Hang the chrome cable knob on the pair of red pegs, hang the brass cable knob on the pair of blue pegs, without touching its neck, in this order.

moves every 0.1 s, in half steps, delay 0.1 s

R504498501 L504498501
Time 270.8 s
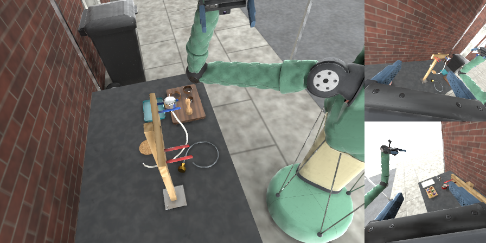C550 R521573386498531405400503503110e502673474 L566574237414525544541484590110e689660217

R504502501 L504502501
R504512501e501520499 L504514501e491518503
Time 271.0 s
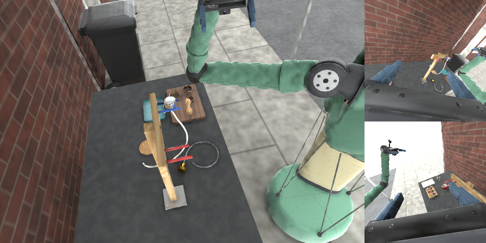C550 R521573386498531405400503503110e502673474 L566574237414525544541484590110e689660217

R506528500e500536497 L503528500e491534503
R504542499e499552496 L503544500e493548501
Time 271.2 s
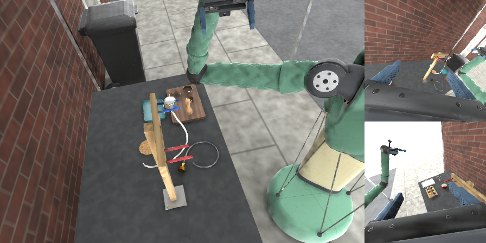C550 R521575386498531405400503503110e502675474 L566576237414525544541484590110e689662217

R503550500e500560494 L503550500e494554503
R504546501e500554497 L506546500e494550503
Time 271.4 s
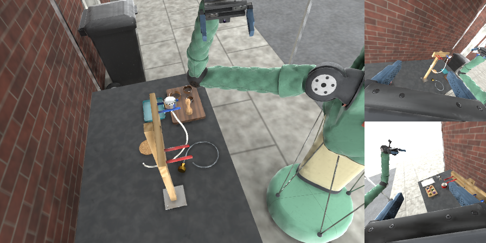C550 R521580386498531405400503503110e502679474 L565582237414525544541484590110e689666217

R504544501e500554497 L507544501e494550503
R506540503e500548500 L506540503e491548503
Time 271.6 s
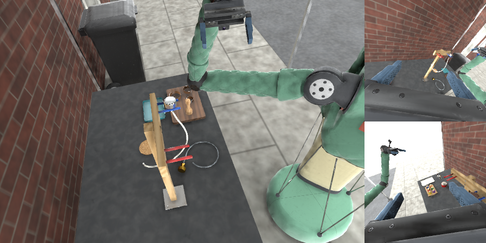C550 R521586386498531405400503503110e502685473 L566587237414525544541484590110e689671217

R504540501e500548500 L504540501e491546503
R504542501e501550499 L503542500e491548503
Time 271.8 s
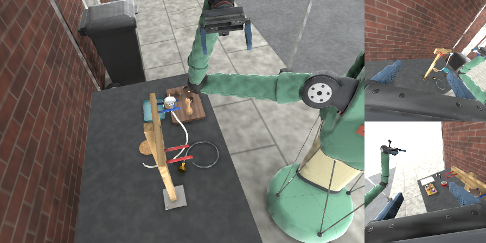C550 R521590386498531405400503503110e502690473 L566592237414525544541484590110e689677217

R503540500e501548499 L503540500e491546503
R503530500e501538501 L503532500e490538501
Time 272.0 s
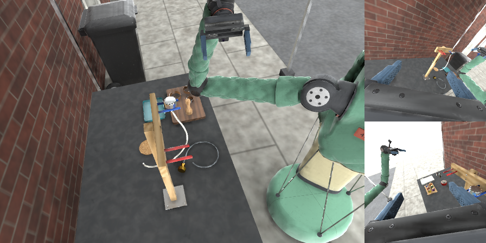C550 R521595386498531405400503503110e502695473 L566597237414525544541484590110e689681217

R504518501e500524506 L504518501e490528501
hold
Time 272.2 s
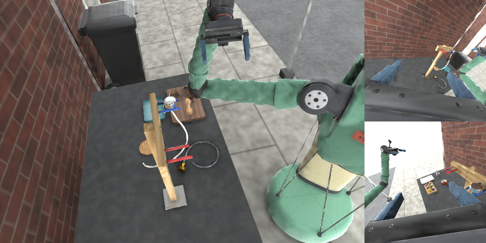C550 R521599386498531405400503503110e502698474 L565600237414525544541484590110e689685217

hold
hold
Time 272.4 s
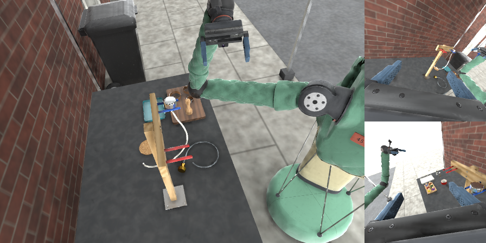C550 R521599386498531405400503503110e502699475 L565600237414525544541484590110e689687217

hold
hold
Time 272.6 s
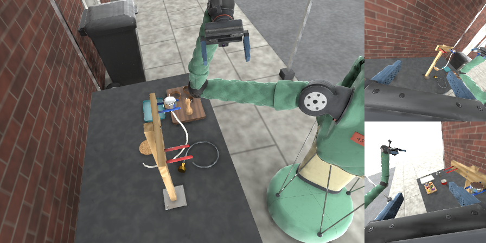C550 R521599386498531405400503503110e502699474 L566600237414525544541484590110e689686217

R499498499501506499500
R493500499504514499500
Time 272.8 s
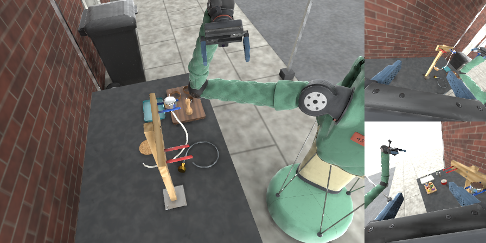C550 R521599386498531405400504503110e502699474 L566600237414525544541484590110e689686217

R487500499506522497500
R483502497507528496500
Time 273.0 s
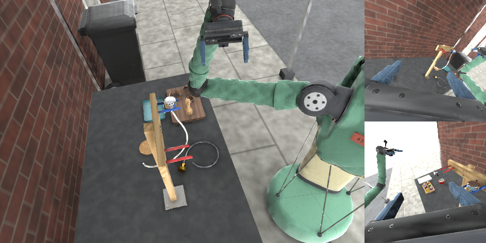C550 R520599386492533406401504509110e502698475 L565600237414525544541484590110e689686217

R479504496510534496500
R477504497511536494500
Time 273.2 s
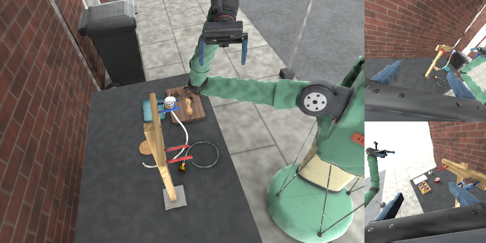C550 R517600386483536408402506520110e503696477 L566600237414525544541484590110e689686217

R476502498511538494500
R476504498510538496500
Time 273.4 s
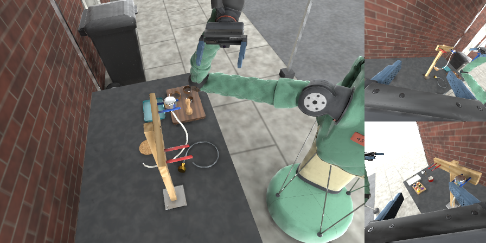C550 R514601385472540413406507533110e503692479 L566600237414525544541484590110e689686217

R476504498510536496500
R476504498511536494500
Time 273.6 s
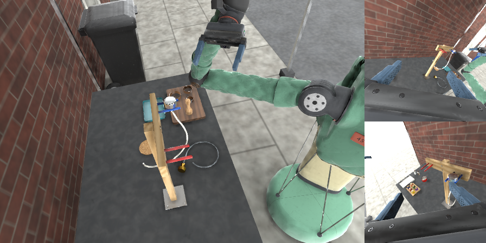C550 R511601385461543419411507546110e504687482 L566600237414525544541484590110e689686217

R479502498511536494500
R480502500510538496500
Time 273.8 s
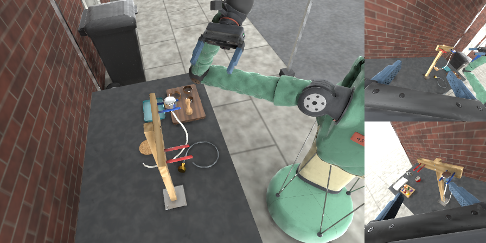C550 R508602385452548426418507557110e505682484 L565600237414525544541484590110e689686217

R479502501510536496500
R479504501510536496500
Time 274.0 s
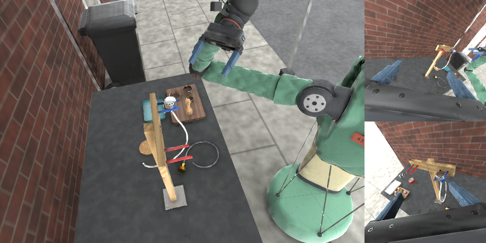C550 R506603385443551435427506568110e506676486 L566600237414525544541484590110e689686217

R479504501511536494500
R480502503511536494500
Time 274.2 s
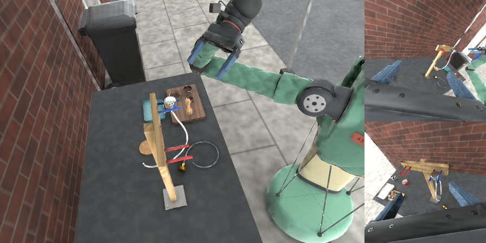C550 R503603385437554445437504577110e507671488 L566600237414525544541484590110e689686217

R483500503509534494500
R486500503507530496500
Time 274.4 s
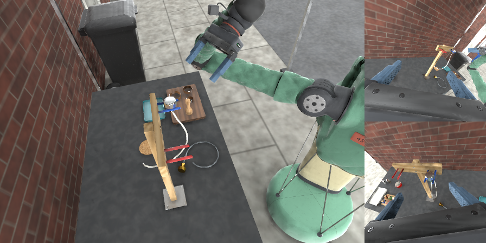C550 R501604385432558456447503585110e508664489 L566600237414525544541484590110e689686217

R490502501506524497500
R496500501504514499500
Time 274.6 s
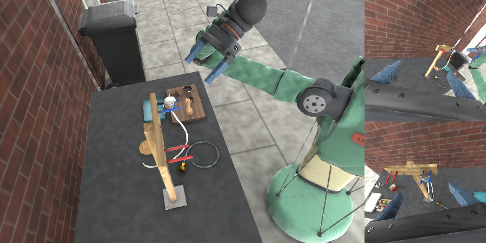C550 R499604385428560465456501590110e509658490 L566600237414525544541484590110e689686217

R500498500503506500500
hold
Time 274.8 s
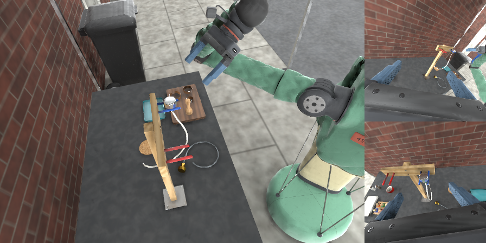C550 R498605385427561468460500592110e509656490 L566600237414525544541484590110e689686217

R504496501
hold
hold
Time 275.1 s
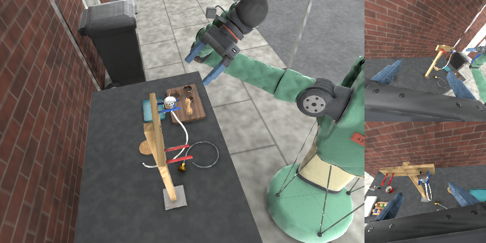C550 R498605385427561469461500592110e510655490 L565600237414525544541484590110e689686217

hold
R506496500
R508494500
hold
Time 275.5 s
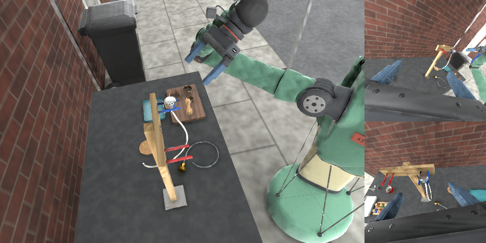C550 R498605385427561469461500592110e510655490 L566600237414525544541484590110e689686217

hold
hold
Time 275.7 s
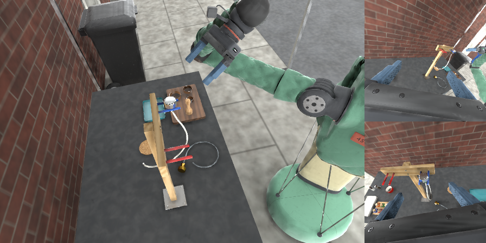C550 R499604385427561469460500592110e510654490 L566600237414525544541484590110e689686217

R492506494500500500491
R476518487500500500473
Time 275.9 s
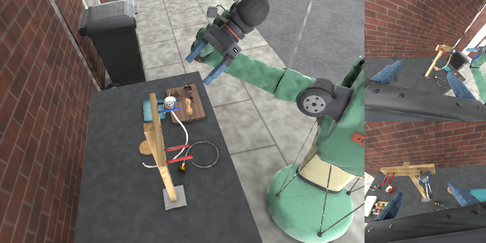C550 R499604385427561469460500592110e510654490 L566600237414525544541484590110e689686217

R456532476
R446542469500500500471
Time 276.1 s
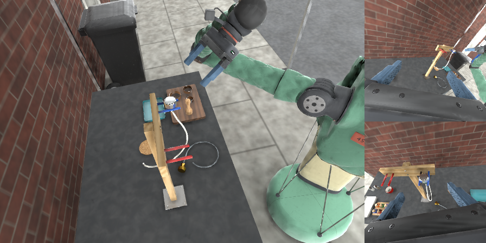C550 R496606383427561469461500592093e509656490 L566600237414525544541484590110e689686217

R439550464500498500500
R439548464
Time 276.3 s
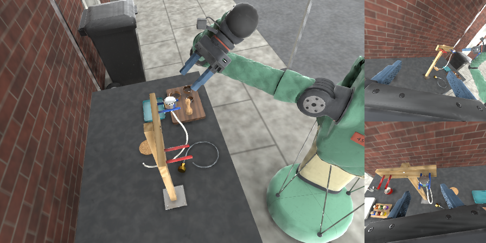C550 R490611380427561469461500592064e508659489 L565600237414525544541484590110e689686217

R446542471
R461530480
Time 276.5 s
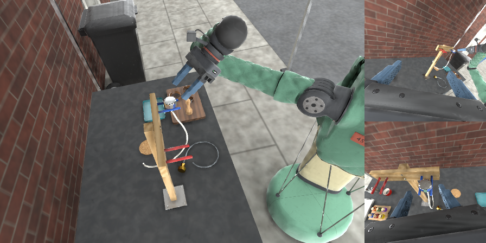C550 R483617376428562468460500592064e507664488 L565600237414525544541484590110e689686217

R473522487
R482516490500500500497
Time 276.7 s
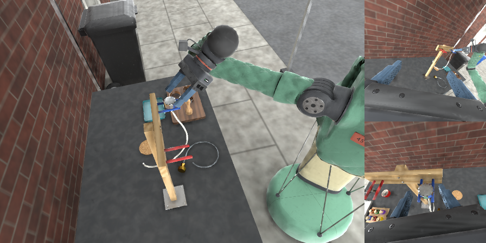C550 R478621374428561468460500592064e506666487 L565600237414525544541484590110e689686217

hold
R500500500
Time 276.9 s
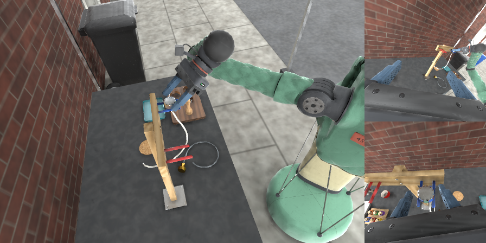C550 R476623373428561468460500592064e506668487 L566600237414525544541484590110e689686217

hold
hold
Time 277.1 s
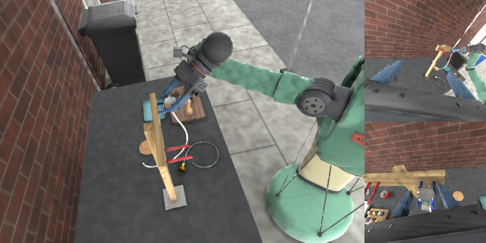C550 R475623373428562468460500592061e506668487 L566600237414525544541484590110e689686217

hold
R503496500
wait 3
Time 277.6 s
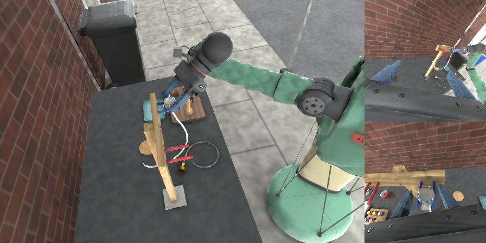C550 R475623372428562468460500592061e506668487 L566600237414525544541484590110e689686217

R504496501499500501460
R504496501499500501460
R504496501500500500460
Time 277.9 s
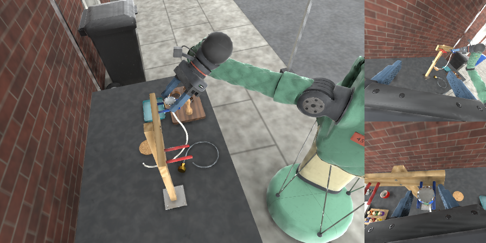C550 R475623372428561468460500592061e506668487 L566600237414525544541484590110e689686217

R504496501500500500460
R504496501500500500490
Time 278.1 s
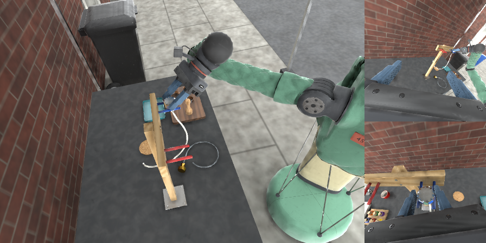C550 R475623373428561468460500592039e506669487 L565600237414525544541484590110e689686217

R503496500500500500490
R503496500500500500490
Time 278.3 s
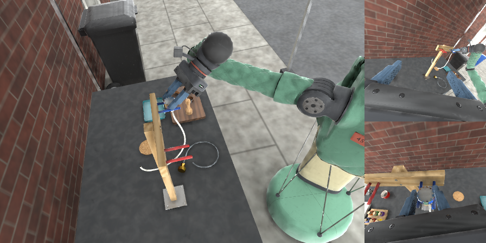C550 R475623373428561468460500592038e506669487 L566600237414525544541484590110e689686217

hold
hold
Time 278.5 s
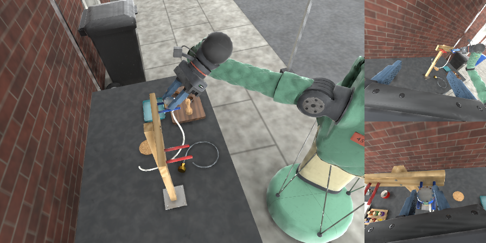C550 R475623372428561468460500592038e506668487 L566600237414525544541484590110e689686217

hold
hold
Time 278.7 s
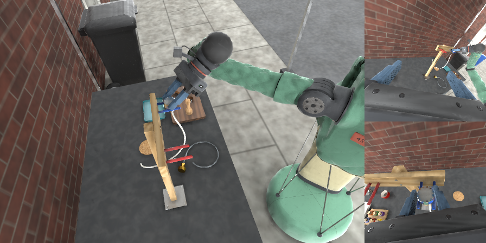C550 R475623372428561468460500592038e506668487 L566600237414525544541484590110e689686217

hold
hold
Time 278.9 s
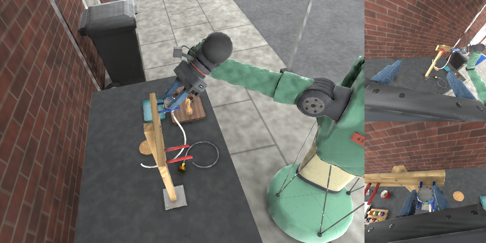C550 R475623372428561468460500592038e506668487 L566600237414525544541484590110e689686217

hold
hold
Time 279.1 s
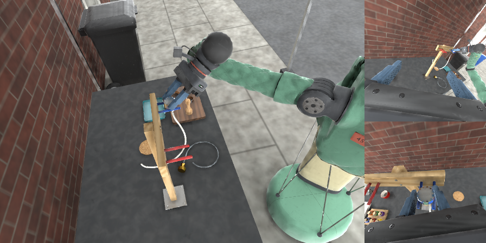C550 R475623372428561468460500592038e506668487 L566600237414525544541484590110e689686217

R523490506
R545486509
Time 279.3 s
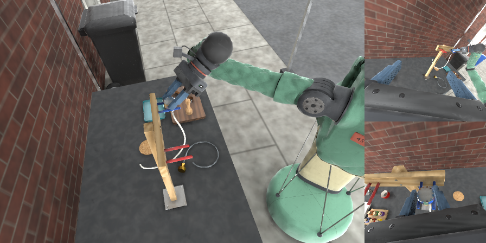C550 R475623372428561468460500592038e506668487 L566600237414525544541484590110e689686217

R575486513
R595492516
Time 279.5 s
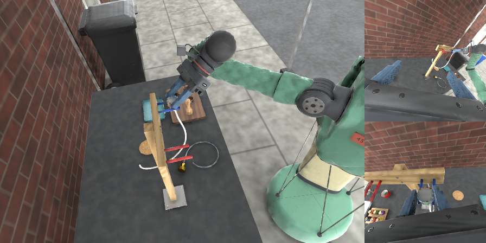C550 R479622373428561468460500592038e506668487 L565600237414525544541484590110e689686217

R607494509
R610496495
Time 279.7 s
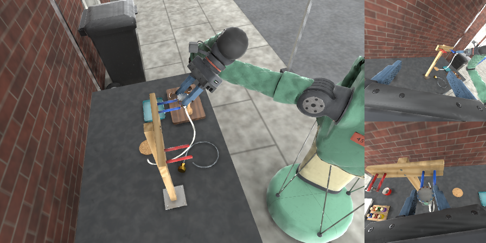C550 R488622375427561468460500592038e507667488 L566600237414525544541484590110e689686217

R602496461e514398503
R584496428e521360493
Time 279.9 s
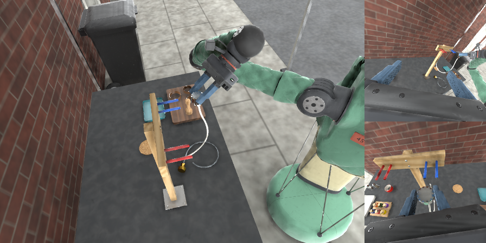C550 R499622374427561468460500592038e508661489 L566600237414525544541484590110e689686217

R560498401e527338479
R540498393500498500500
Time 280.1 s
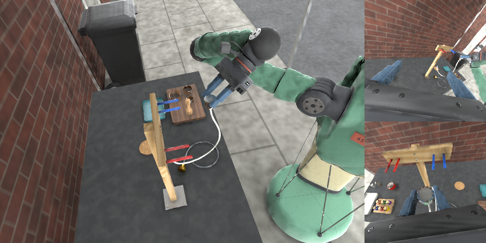C550 R508621368427561469460500592038e510647488 L566600237414525544541484590110e689686217

R523498390
R509496393
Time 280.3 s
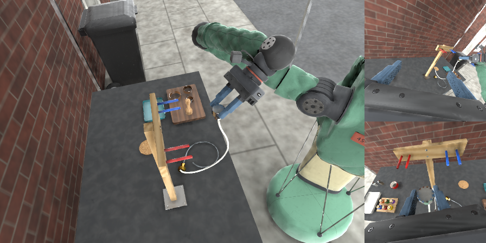C550 R512622356427561469460499592038e513629485 L566600237414525544541484590110e689686217

R489496401
R469496415e500436435
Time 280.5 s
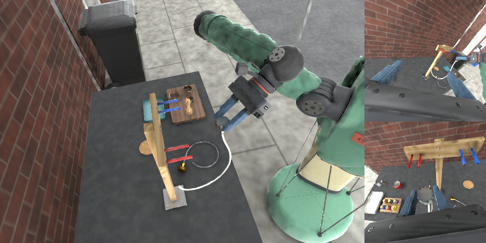C550 R513622345427561469460499592038e516615479 L566600237414525544541484590110e689686217

R445496442
R431496467
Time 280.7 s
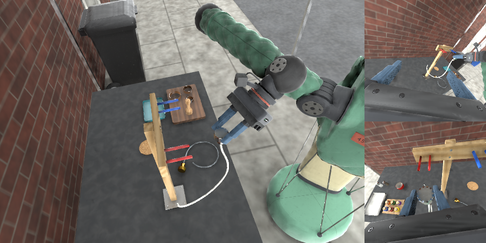C550 R510622336428561469460499592038e517608473 L566600237414525544541484590110e689686217

R438496485
R458496494
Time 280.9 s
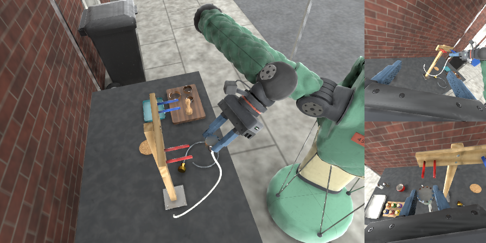C550 R503622332428562468460500592038e516608471 L565600237414525544541484590110e689686217

R482494496
hold
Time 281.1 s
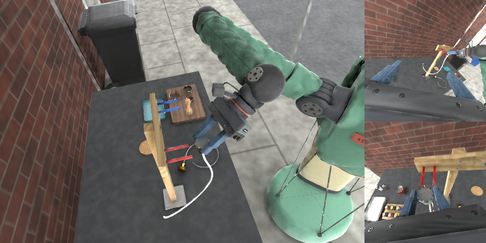C550 R497622331428562468459500591038e515610471 L565600237414525544541484590110e689686217

hold
hold
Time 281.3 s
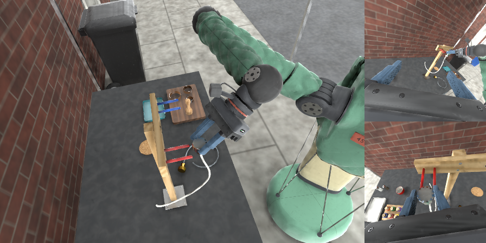C550 R497622331428561468460500591038e515609471 L566600237414525544541484590110e689686217

hold
hold
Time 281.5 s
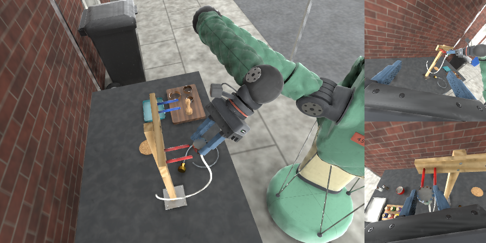C550 R497622330428561468460500591038e515609471 L566600237414525544541484590110e689686217

R503496503
R503496503
